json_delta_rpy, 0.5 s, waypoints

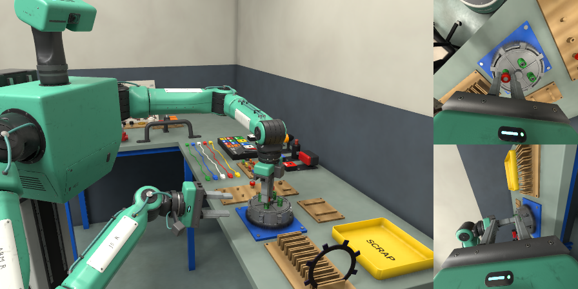R 535 5 147, 85 50 -16, -14 -8 -99, 40. L 627 161 104, 0 1 -100, 29 96 0, 21. Base. Camera 714 -750 585, -25 91 -33, 97 26 0

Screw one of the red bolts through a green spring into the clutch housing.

{"right": {"position": {"x": -0.1, "y": -0.3, "z": -0.2}}, "left": {"position": {"x": 0.1, "y": -0.6, "z": 0.0}, "rotation": {"roll": 0.0, "pitch": 0.1, "yaw": -15.8}, "grip": 0.13}, "base": {"forward": -0.1, "left": -0.1, "turn_left": 0.0}}
